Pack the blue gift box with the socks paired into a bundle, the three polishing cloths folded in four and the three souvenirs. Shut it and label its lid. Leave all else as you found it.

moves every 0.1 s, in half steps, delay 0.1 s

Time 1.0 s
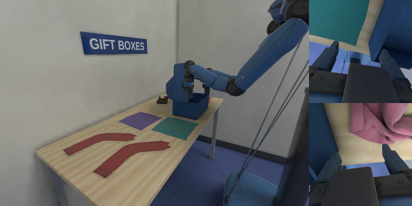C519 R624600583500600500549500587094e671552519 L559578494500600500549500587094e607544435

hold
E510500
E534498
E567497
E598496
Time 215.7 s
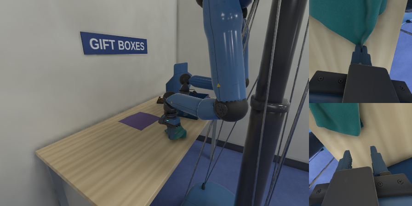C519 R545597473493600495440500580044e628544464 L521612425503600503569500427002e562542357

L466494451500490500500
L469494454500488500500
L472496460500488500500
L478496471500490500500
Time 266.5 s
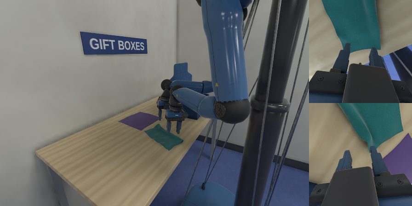C519 R514604469490599497402489483044e600545467 L522604425491600501598509517045e560541352

R512494484500536494500 L452492490504536496500
R511496483500534494500 L457494495504536496500
R509498481501534493500 L462498500503536497500
R505500480501534496500 L465500505503536497500
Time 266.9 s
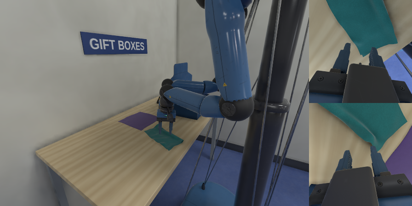C519 R517603465493600500401493510044e600545466 L512603423495600507599506490045e565542358

R502502477499534499500 L466502509503534497500
R502506474497536497500 L469506512503534497500
R499508472497536497500 L469508512503536497500
R495510468499534499500 L469510512503536494500
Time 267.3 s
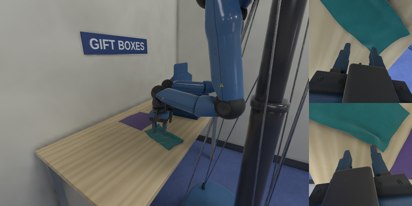C519 R517603461495600501406495533044e599545466 L505603425499600509594504467045e563544365

R495512465499534499500 L468512511503534494500
R495514465497534500500 L469512512501534496500
R493514466497534500500 L472512512503534497500
R494512469497534497500 L476512510503534497500
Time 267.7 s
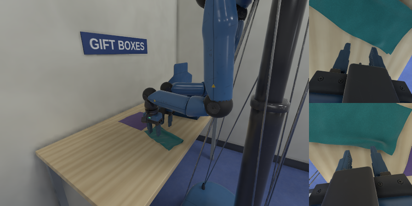C519 R516606453497600501420497560044e597545464 L498606428507599511580501440045e556545372

R494510472497534497500 L479512508501534496500
R495508476497534500500 L482508508501534496500
R497506480497532500500 L486506506504532496500
R500504489499520499500 L492504503503520497500
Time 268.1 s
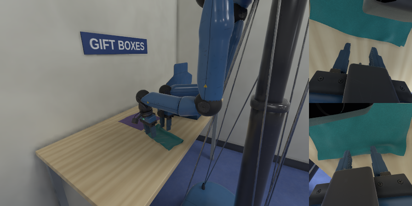C519 R515609447498600500438499579044e594544463 L493609430513599510562500421045e550546377

hold
hold
hold
hold
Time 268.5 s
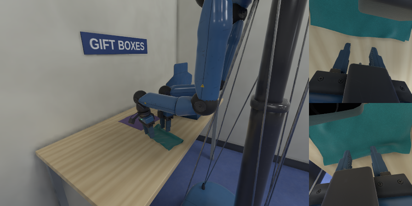C519 R515609445499600499446500584044e593544463 L491609430515598510555500416045e548546379

R500510500
R499520499
R497524497
R497524497
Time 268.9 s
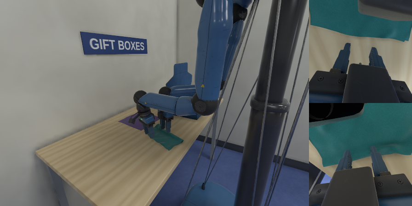C519 R515612445499600499445500584044e593544463 L492609430515598510555500416045e548546379

R497524500
R497522500
R499518499
R499512499
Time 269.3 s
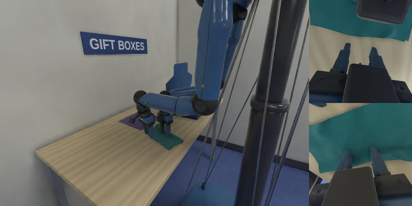C519 R514616445499600499445500584044e591544462 L492609430515598510555500416045e548546379

R500508500
R501508501
R507504504
R511500505
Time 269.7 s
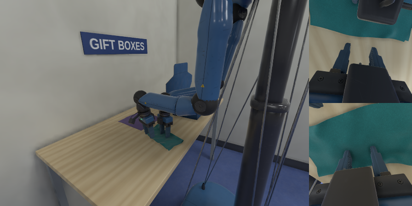C519 R514619445499600499445500584044e591544462 L492609430515598510555500416045e548546379

R514502508
R514502511
R516502510
R514502508
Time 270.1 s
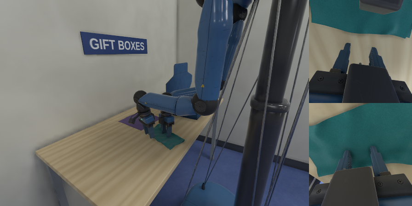C519 R516619447498600499446500584044e594544463 L492609430515598510555500416045e548546379

R514502508
R514502508
R510502507
hold
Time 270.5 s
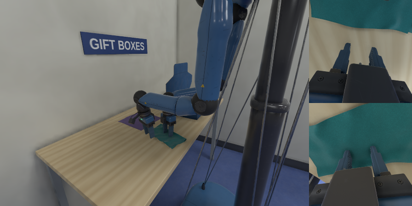C519 R519619448498600499445500584044e597545464 L492609430515598510555500416045e548546379

hold
hold
R501488501
R503476503
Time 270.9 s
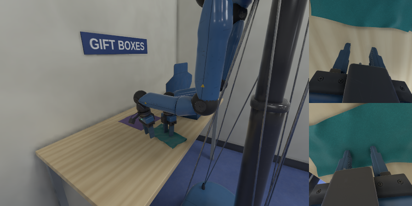C519 R520619449499600499445500584044e597545464 L492609430515598510555500416045e548546379

R507480504496500504500
R516492510495500509500
R519496512495500509500
R519498512495500509500
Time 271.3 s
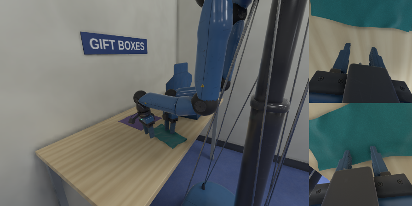C519 R522616450495600497445500584044e602545465 L492609430515598510555500416045e548546379

R510504507
R504512501
R500514500
R500514500500500500500
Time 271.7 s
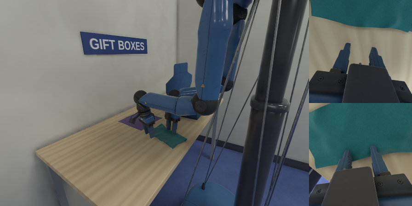C519 R524617451491599494446500584044e607546466 L492609430515598510555500416045e548546379

R500510500
R500508500
hold
hold
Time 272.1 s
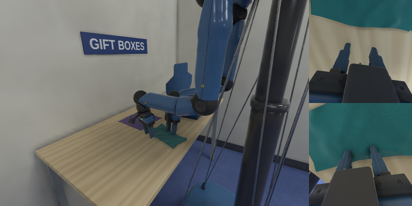C519 R524619451491599494446500584044e607546466 L492609430515598510555500416045e548546379

R500502500500500500490
R500502500500500500490
R500502500500500500490
hold
hold
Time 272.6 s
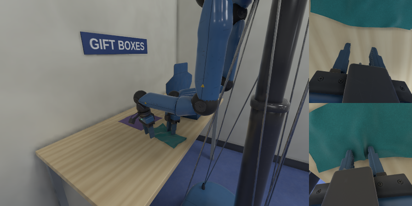C519 R524619451491599494446500584034e607546466 L492609430515598510555500416045e548546379

hold
R503502500500500500494
hold
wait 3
R500502500
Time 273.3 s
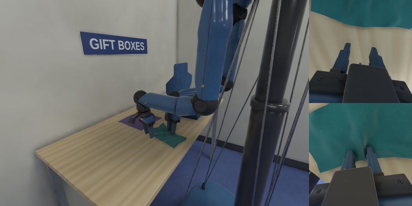C519 R524619451491599494446500584028e607546466 L492609430515598510555500416045e548546379

R500502500500500500492
hold
hold
hold
R501502501500500500492
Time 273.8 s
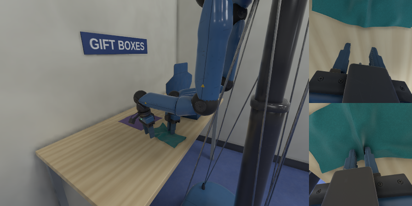C519 R524619451491599494446500584021e607546466 L492609430515598510555500416045e548546379

hold
hold
hold
R500502500500500500493
R500502500500500500493
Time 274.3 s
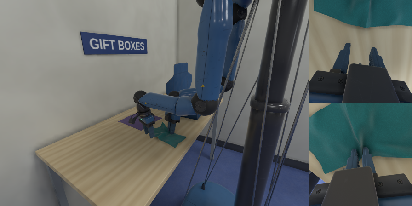C519 R524619451491599494446500584013e607546466 L492609430515598510555500416045e548546379

R500502500500500500495
hold
hold
hold
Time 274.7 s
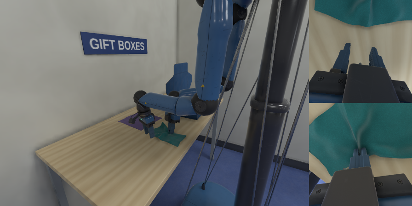C519 R524619451491599494446500584003e607546466 L492609430515598510555500416045e548546379

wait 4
R501500501
hold
hold
hold
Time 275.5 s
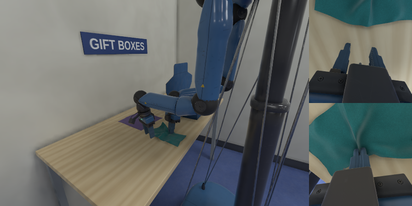C519 R524619451491599494446500584002e607546466 L492609430515598510555500416045e548546379

R500492500
R499484499
R499478499
R499476499
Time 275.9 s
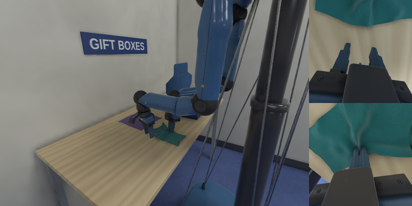C519 R524617451491599494446500584002e607546466 L492609430515598510555500416045e548546379

R500474500
R499476499
R499480499
R499484499
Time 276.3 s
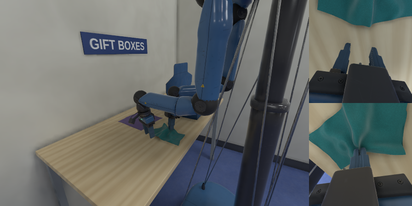C519 R524612451491599494446500584002e608546466 L492609430515598510555500416045e548546379

R500490500
hold
hold
hold
L510490510500504500512
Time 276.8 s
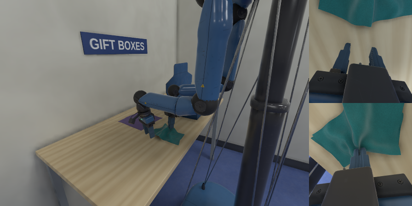C519 R524610451491599494446500584002e608546466 L492609430515598510555500416045e548546379

R500500500499502504500 L520482519501506499525
L527482523
R500500500497502503500 L529486525501504499500
R500498500496502504500 L532492525
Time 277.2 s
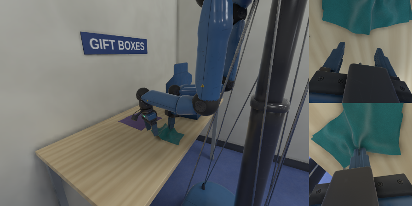C519 R524610451489599493446500584002e609546466 L496606434516598510552500415070e549546378

L533498523
L533502523
L533504520
L529504516
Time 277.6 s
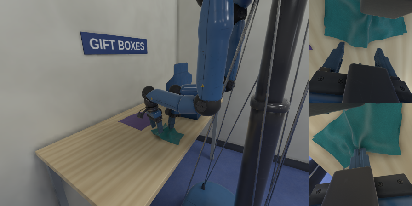C519 R524610451487599492447500585002e610546466 L503606440516598510551500414070e550546377

L522506512
L512514508
L506524503
L503534503
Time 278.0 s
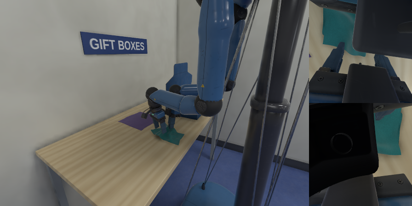C519 R524610451487599492447500585002e610546466 L507608442516598510551500414070e550546376

L503540503
L501536501
L501530501
L501520501
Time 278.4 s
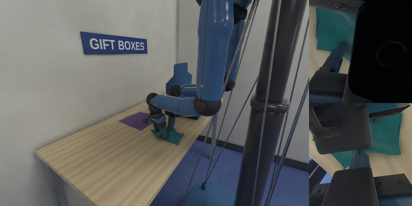C519 R524610451487599492447500585002e610546466 L508617442516598510551500414070e550546377

L500510500
L500506500
hold
hold
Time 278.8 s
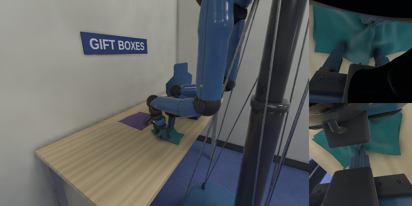C519 R524610451487599492447500585002e610546466 L508619443516598510551501414069e549546377

hold
L501504499499500499490
hold
hold
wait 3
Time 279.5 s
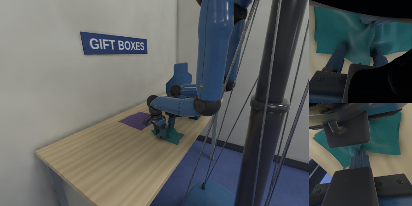C519 R524610451487599492447500585002e610546466 L508619443516598510551501414060e550546377

L501502499499500499490
L501502499499500499490
hold
hold
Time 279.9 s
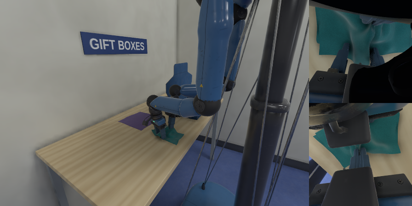C519 R524610451487599492447500585002e610546466 L508619443516598510551501414050e549546377

L500504497499500499492
hold
L503502497
hold
hold
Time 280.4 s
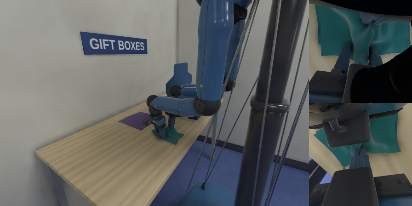C519 R524610451487599492447500585002e610546466 L508619443516598510551500414042e549546377

L501504499500500500490
L501504499500500500490
hold
hold
L503502497499500499492
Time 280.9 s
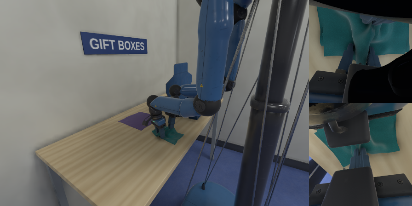C519 R524610451487599492447500585002e610546466 L508619443516598511551501414032e550546377

hold
hold
hold
L501502499499500499490
L501502499499500499490
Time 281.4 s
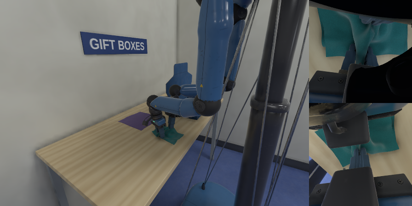C519 R524610451487599492447500585002e610546466 L508619443516598510551501414024e550546377

hold
hold
L500502497500500500493
L500502497500500500493
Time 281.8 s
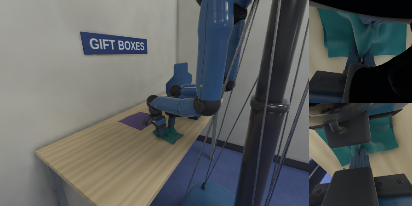C519 R524610451487599492447500585002e610546466 L508619443516598510551500414008e549546377

L501502499
hold
hold
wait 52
R499490499 L500490497
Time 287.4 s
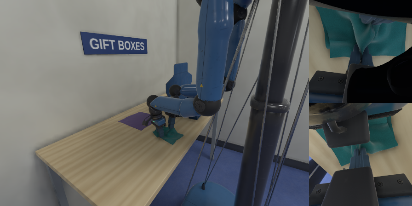C519 R524610451487599492447500585002e610546466 L508619443516598510551501414007e550546377

R497478500 L499480499
R497472500 L497472500
R497468500 L497468500
R497468500 L497468500
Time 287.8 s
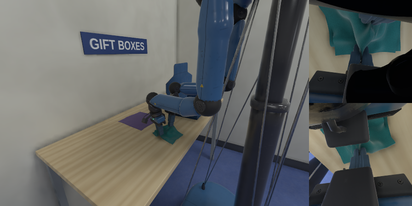C519 R523605451487599492447500585002e610546466 L507614442516598510551501414007e550546377

R497466500 L496466499
R494464500 L493464499
R490460502 L490462502
R487458502 L487458502
